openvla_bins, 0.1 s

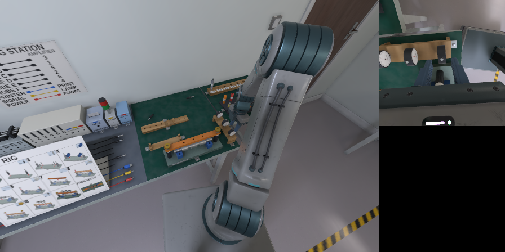R 243 1 813, 0 62 78, 37 73 -58, 36. Base. Head -9 52. Camera 773, 0 -62 -78

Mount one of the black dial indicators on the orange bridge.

128 130 131 128 128 128 84 128 128 128 128 128
